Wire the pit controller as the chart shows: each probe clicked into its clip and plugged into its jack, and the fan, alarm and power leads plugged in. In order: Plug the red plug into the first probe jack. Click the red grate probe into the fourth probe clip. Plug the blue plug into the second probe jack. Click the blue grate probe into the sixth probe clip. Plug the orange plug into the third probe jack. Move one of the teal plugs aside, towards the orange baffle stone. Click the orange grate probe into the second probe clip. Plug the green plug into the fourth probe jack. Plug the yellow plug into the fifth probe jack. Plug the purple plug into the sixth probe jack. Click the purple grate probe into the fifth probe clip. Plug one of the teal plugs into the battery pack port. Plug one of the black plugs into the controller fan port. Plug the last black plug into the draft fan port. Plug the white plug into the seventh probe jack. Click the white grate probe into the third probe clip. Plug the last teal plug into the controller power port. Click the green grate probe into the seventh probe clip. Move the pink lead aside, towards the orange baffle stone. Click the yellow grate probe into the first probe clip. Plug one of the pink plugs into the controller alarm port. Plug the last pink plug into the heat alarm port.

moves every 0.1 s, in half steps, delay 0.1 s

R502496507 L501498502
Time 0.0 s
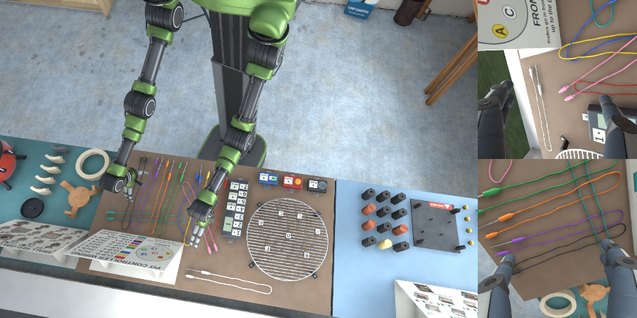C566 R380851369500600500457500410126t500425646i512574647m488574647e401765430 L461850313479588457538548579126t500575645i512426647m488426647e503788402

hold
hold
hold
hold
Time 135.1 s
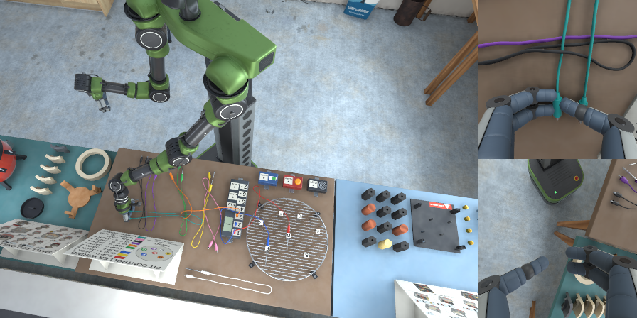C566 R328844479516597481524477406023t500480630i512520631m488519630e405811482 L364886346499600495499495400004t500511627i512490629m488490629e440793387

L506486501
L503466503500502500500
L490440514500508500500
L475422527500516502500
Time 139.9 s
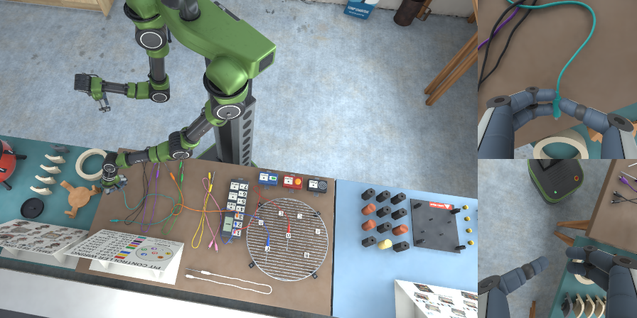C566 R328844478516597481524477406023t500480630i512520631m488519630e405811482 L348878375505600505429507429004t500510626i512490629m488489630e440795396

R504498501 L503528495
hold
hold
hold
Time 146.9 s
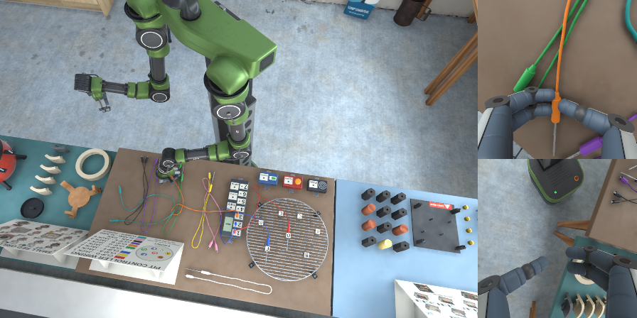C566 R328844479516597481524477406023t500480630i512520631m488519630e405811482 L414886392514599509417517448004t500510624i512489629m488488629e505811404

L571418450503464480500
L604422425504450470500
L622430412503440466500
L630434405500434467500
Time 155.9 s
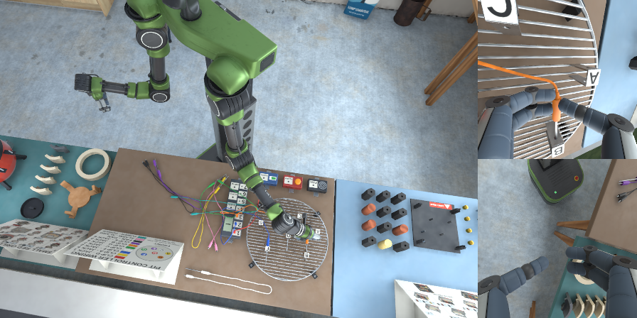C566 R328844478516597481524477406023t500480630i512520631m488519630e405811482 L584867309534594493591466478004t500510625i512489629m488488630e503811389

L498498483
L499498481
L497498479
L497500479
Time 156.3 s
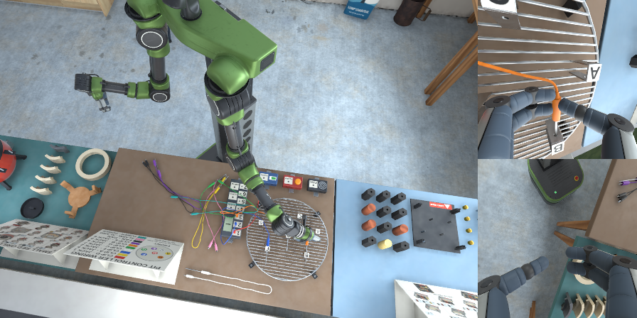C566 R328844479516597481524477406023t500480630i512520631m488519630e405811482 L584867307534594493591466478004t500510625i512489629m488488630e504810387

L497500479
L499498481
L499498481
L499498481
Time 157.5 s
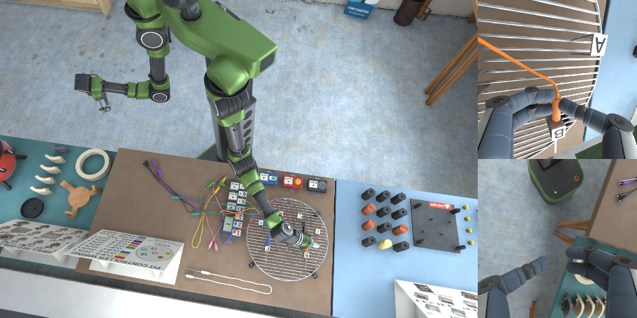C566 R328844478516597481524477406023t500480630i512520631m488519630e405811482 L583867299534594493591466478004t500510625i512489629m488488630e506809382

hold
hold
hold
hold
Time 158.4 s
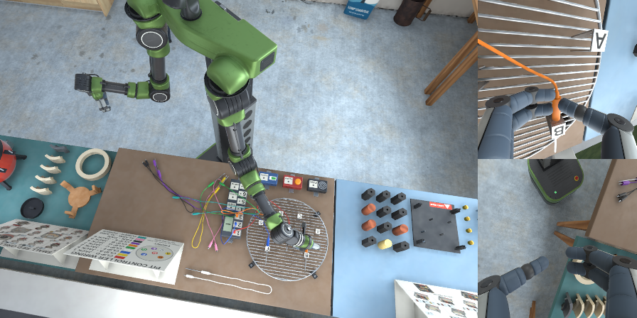C566 R328844479516597481524477406023t500480630i512520631m488519630e405811482 L583867299534594493591466478004t500510626i512489630m488488630e507809380

Lt500510504i500492501m500493501
Lt500511504i500492501m500493501
Lt500506502
L501500504t500502500i500498500m500498500
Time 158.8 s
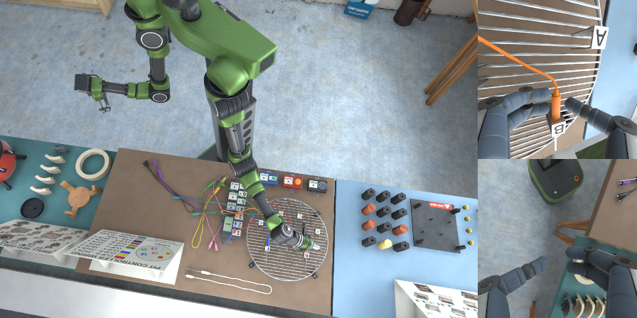C566 R328844478516597481524478406023t500480630i512520631m488519630e405811482 L583867298534594493591466478021t500520630i512481631m488482631e506809381

hold
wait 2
L499500504
hold
L501498504
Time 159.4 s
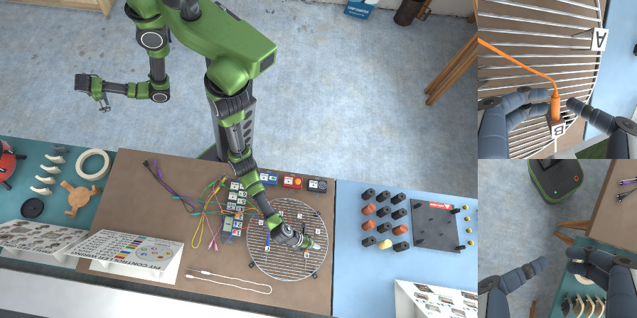C566 R328844478516597481524477406023t500480630i512520631m488519630e405811482 L583867298534594493591466478023t500521629i512480631m488481631e506809381

hold
hold
hold
R517508484496512507500 L500474502
R532516463490528516500 L499444504500498502500
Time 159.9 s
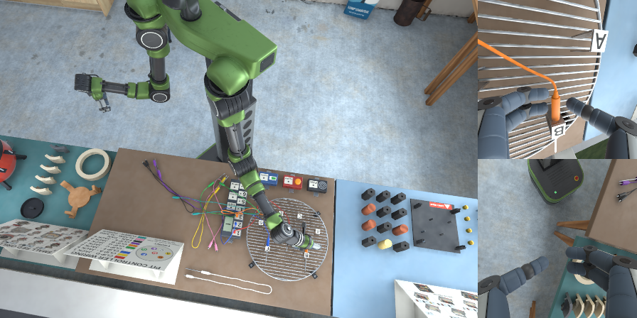C566 R328844478516597481524477406023t500480630i512520631m488519630e405811482 L583867299534594493591466478023t500521629i512480631m488481631e506809381

R558528434484548523500 L489406518494486507500
R576534412477562527500 L476386537489468518500
R590538397475570527500 L461388562490446539500
R596538391472572522500 L448404582493428560500
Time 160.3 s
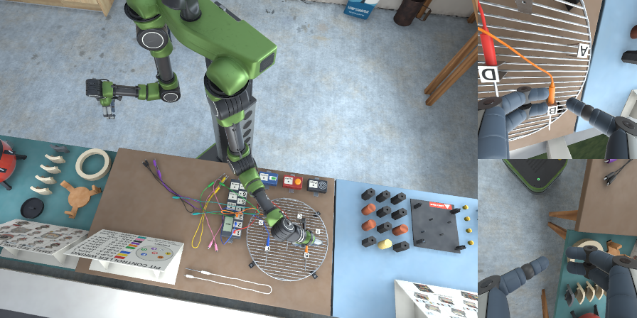C566 R336848467497596471502471404023t500480630i512520631m488519630e417812484 L580853302530595493595470488023t500521629i512480631m488481631e505809383

R599540389474570514500 L441422586500424579500
R600540392476568506500 L439436577507428586500
R601540396479564501500 L448446559509446579500
R595538403482560497500 L461456540509462562500
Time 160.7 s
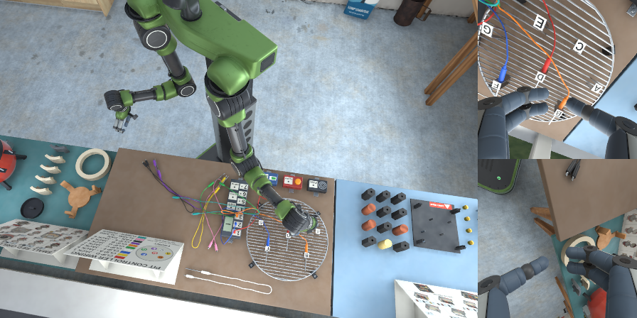C566 R352854449476590463470457415023t500480630i512520631m488519630e435811491 L570841315492600496596509528023t500521629i512480631m488481631e509808380

R580530421487548495500 L476470523507480539500
R558522445491534496500
R535512470
R516506486497508497500
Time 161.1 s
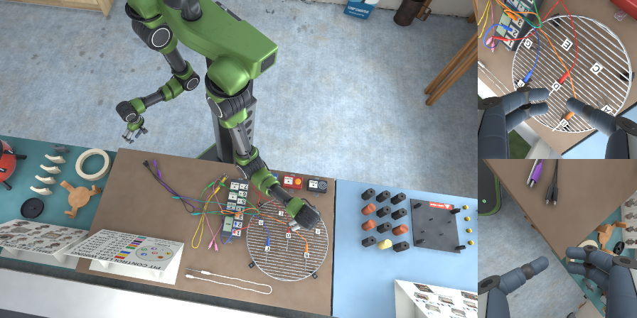C566 R364859436467588465449453428023t500480630i512520631m488519630e438809499 L566837318471596497588528539023t500521629i512480631m488481631e515806377

hold
hold
hold
hold
hold
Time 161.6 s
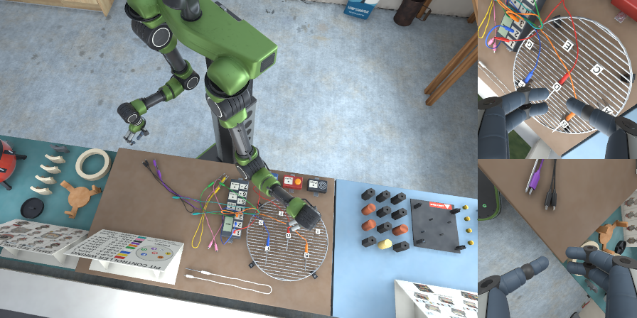C566 R365859435467588465447453430023t500480630i512520631m488519630e437809500 L566837318470595497587528539023t500521629i512480631m488481631e516806376

hold
R495502503
hold
hold
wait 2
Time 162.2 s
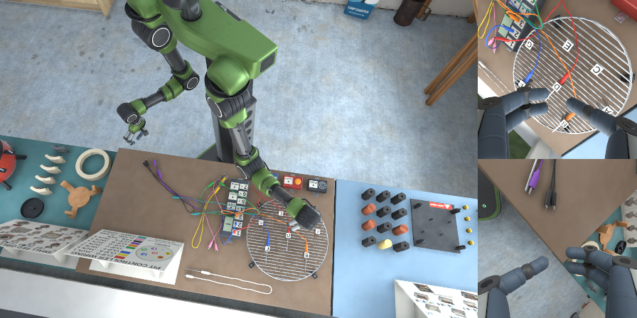C566 R365860435468588465447453430023t500480630i512520631m488519630e437809500 L566837318471596497587528539023t500521629i512480631m488481631e516806376

B500500502
B500499508
B499498518
B498498528
L499498504 B498497537
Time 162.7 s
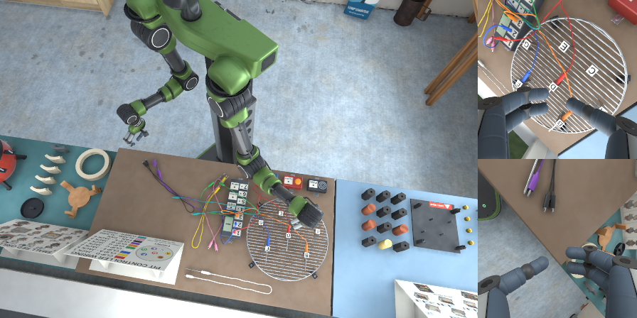C566 R365860433469588464449453429023t500480630i512520631m488519630e436809499 L569837321471596496586528542023t500521629i512480631m488481631e517806378

B497496545
B497495553
B497494560
B497494567
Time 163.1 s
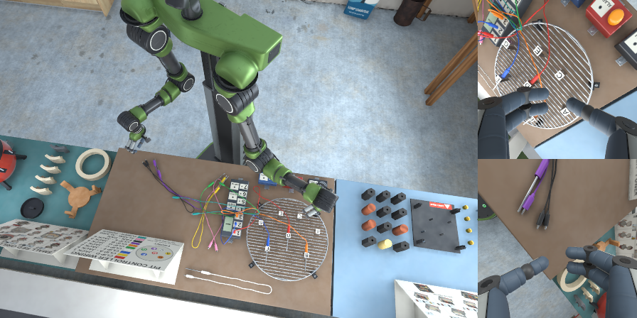C566 R369860421474588460458453422023t500480630i512520631m488519630e431809496 L586837337471596493580528553023t500521629i512480631m488481631e527806387

B496494572
L500498502 B496493576
B496492579
B496493581
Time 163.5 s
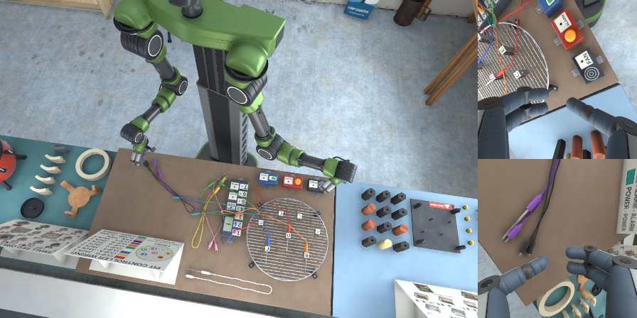C566 R378860403483588456476453415023t500480630i512520631m488519630e422809489 L608837367474595487567528569023t500521629i512480631m488481631e540806403

B496493581
B496493581
B495492579
B496493577
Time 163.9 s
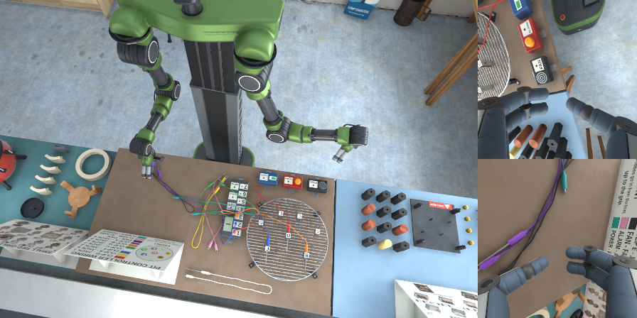C566 R391860387492588453494453412023t500480630i512520631m488519630e415809480 L623837401477595481551528581023t500521629i512480631m488481631e550806425

B496493573
B496494568
B497494561
B498495555
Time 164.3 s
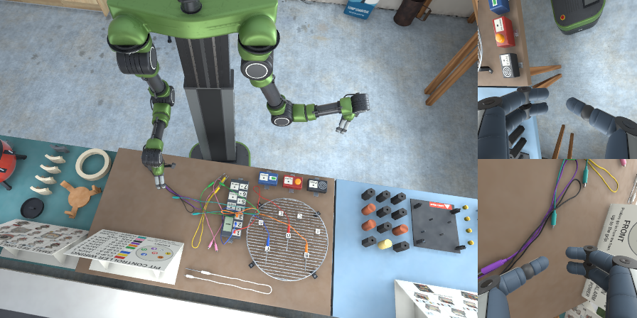C566 R410860373504588453517453414023t500480630i512520631m488519630e410809470 L631837445482595476529528591023t500521629i512480631m488481631e554806446

B497496547
B497497539
B498497530
B499498521
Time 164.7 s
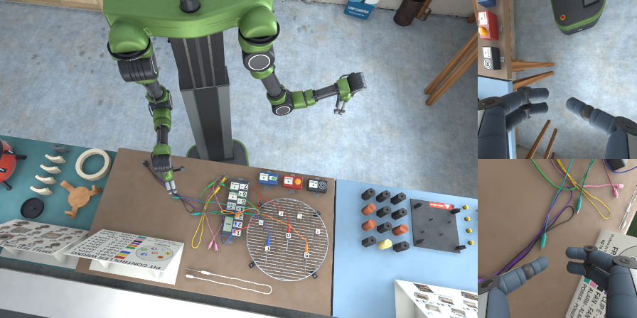C566 R421860367511588454528453416023t500480630i512520631m488519630e408809463 L631837468486595474516528594023t500521629i512480631m488481631e554806461

B500499511
hold
hold
hold
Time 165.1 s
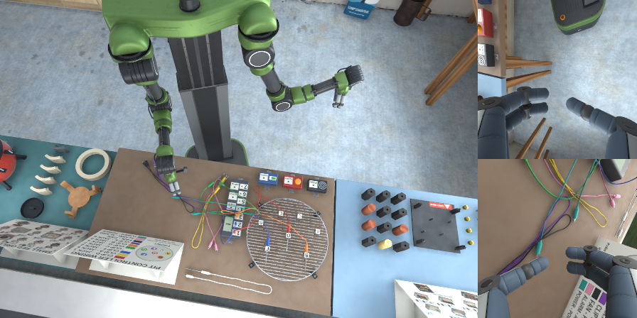C566 R426860366513588454533453418023t500480630i512520631m488519630e408809461 L630837477487595473511528595023t500521629i512480631m488481631e554806464

hold
hold
R523504508500508498500
R550510513501518496500
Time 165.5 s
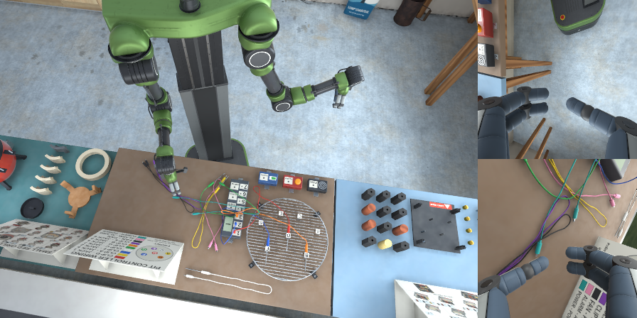C566 R426860366513588454532453418023t500480630i512520631m488519630e408809461 L630837477487596473511528595023t500521629i512480631m488481631e554806464

R593520524500530494500
R624526532500542492500
R644526543501554488500
R651524549504562485500
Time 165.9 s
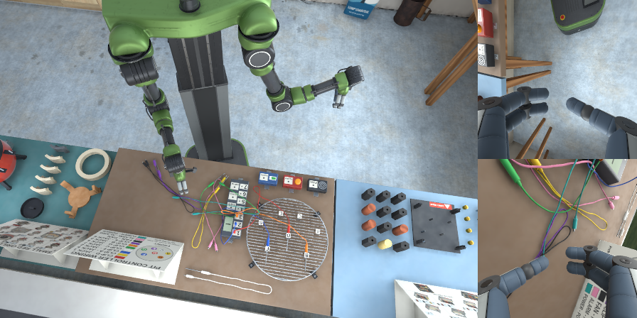C566 R438862368508588452520452415023t500480630i512520631m488519630e404809459 L630837477487596473511528595023t500521629i512480631m488481631e554806464

R653524554509570482500
R653524554513578481500
R651530553519586484500
R641534547523590489500
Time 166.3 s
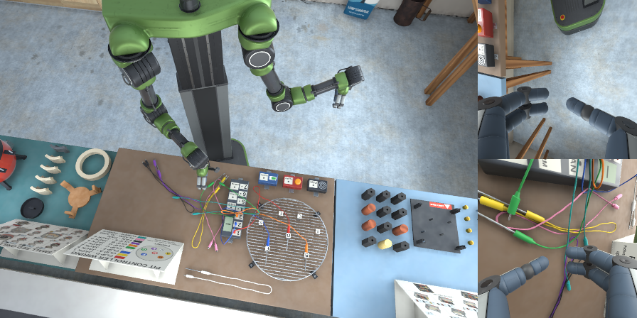C566 R462866376497588453483454413023t500480630i512520631m488519630e402811449 L630837477487596473511528595023t500521629i512480631m488481631e554806464

R613534535522578493500
R581530523519562497500
R544520513513538499500
hold
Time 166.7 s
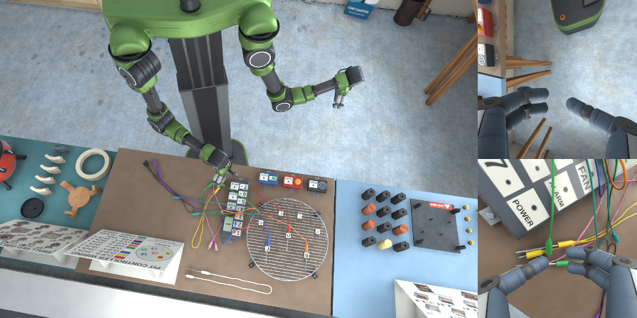C566 R480871382484593466448463423023t500480630i512520631m488519630e412812438 L630837477487596473511528595023t500521629i512480631m488481631e554806464

hold
hold
hold
hold
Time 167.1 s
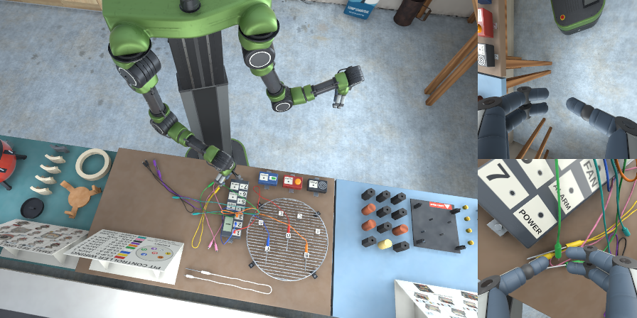C566 R484873383480594472439466429023t500480630i512520631m488519630e414812437 L630837477487596473511528595023t500521629i512480631m488481631e554806464

R498504500496498493500
R494510499489498487500
R488520497481498477500
R485528496476496471500
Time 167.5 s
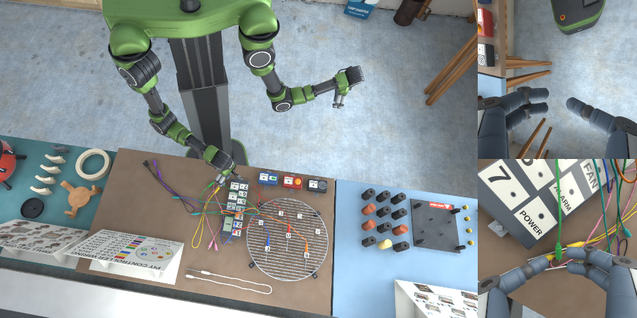C566 R484874383483594470438466429023t500480630i512520631m488519630e413812438 L630837477487596473511528595023t500521629i512480631m488481631e554806464

R484536492478496474500
R487540486485498480500
R493536486491498487500
R497528489
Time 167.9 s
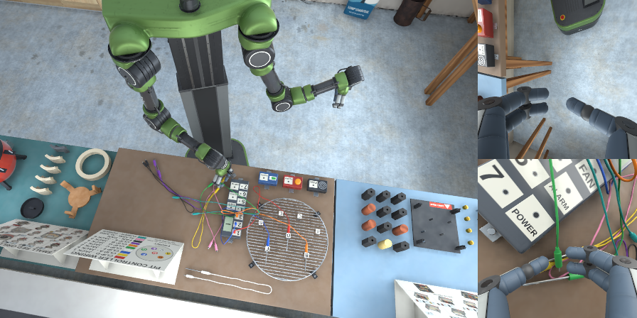C566 R482879382496592460435468432023t500480630i512520631m488519630e405812444 L630837477487596473511528595023t500521629i512480631m488481631e554806464

hold
hold
hold
hold
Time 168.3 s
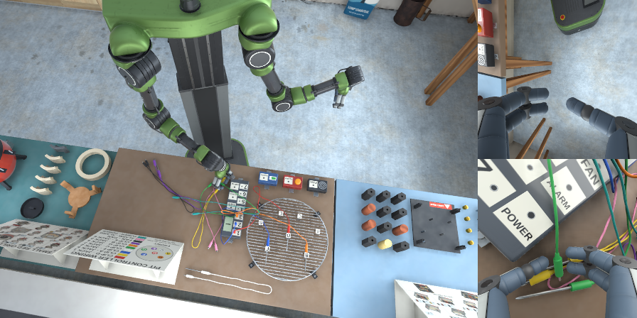C566 R482883380499591458434468432023t500480630i512520631m488519630e405811444 L630837477487596473511528595023t500521629i512480631m488481631e554806464

hold
hold
Rt500505500i500495500m500495500
R498500501
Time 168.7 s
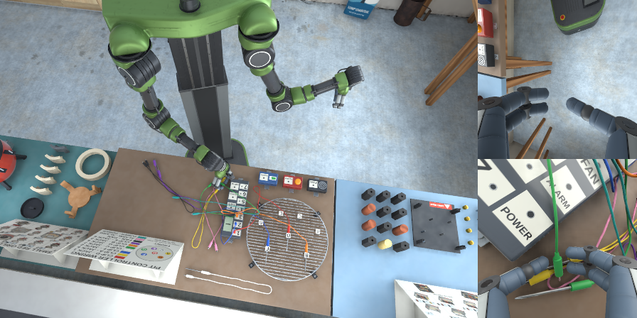C566 R482883380499591458434468432023t500480630i512520631m488519630e404811444 L630837477487596473511528595023t500521629i512480631m488481631e554806464

R496500501500500502500t500505500i500495500
Rt500505500i500495500m500495500
Rt500505500i500495500m500495500
Rt500505500i500495500m500495500
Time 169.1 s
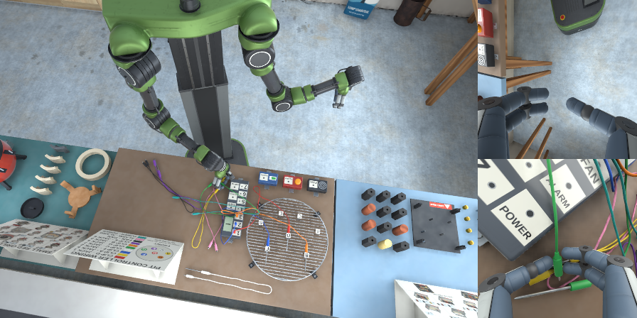C566 R482883380498591458434468432010t500486630i512513631m488514630e404811444 L630837477487596473511528595023t500521629i512480631m488481631e554806464

Rt500500499i500495500m500501500
Rt500503498i500498499m500498499
Rt500508494i500495496m500494496
Rt500513491i500492494m500490494
